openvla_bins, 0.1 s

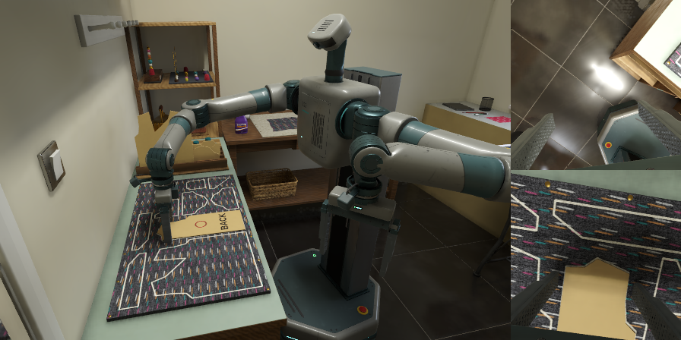R -299 200 1088, -2 90 43, -21 -43 88, 113. L 225 205 732, 1 90 44, -85 -23 48, 128. Base. Camera 679, -1 -90 -44

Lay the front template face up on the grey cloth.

128 122 125 128 128 128 225 128 128 128 128 128 128 255 128 128 128
